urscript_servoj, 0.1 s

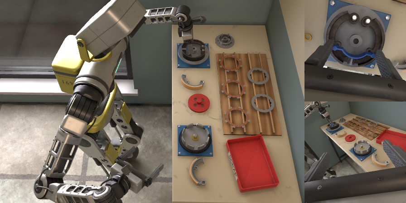R joints -25 49 53 120 -49 85 -57, 304 -312 312, 37 89 -28, 93 -36 7, 110. L joints -20 47 30 119 -129 97 15, 323 458 88, 24 5 -97, 23 -97 0, 88. Torso joints 456. Base. Camera 483 -820 1435, -16 54 -82, 97 25 -2
servoj([-0.4326, 0.8618, 0.9166, 2.0943, -0.8583, 1.4773, -0.9967]) # right
rq_move(0) # right
servoj([-0.3502, 0.8146, 0.5270, 2.0785, -2.2538, 1.6892, 0.2680]) # left
rq_move(52) # left
set_torso([0.456])
set_base([0.000, 0.000, 0.0000])

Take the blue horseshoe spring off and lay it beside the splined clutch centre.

servoj([-0.4331, 0.8603, 0.9173, 2.0940, -0.8583, 1.4785, -0.9977]) # right
servoj([-0.3363, 0.8377, 0.5529, 2.0974, -2.2191, 1.7337, 0.2842]) # left
rq_move(75) # left
set_base([0.000, 0.000, -0.0004])
